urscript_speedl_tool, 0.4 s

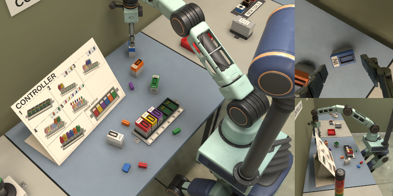R -67 1058 1197, 0 100 1, -6 -1 100, 76. Base. Camera 1167, 0 79 62, 100 0 0

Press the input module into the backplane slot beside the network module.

speedl(in_tool([0.005, 0.000, 0.037, 0.00, 0.00, 0.00]), a=5)
rq_move(115)
set_base([0.000, 0.000, 0.000])
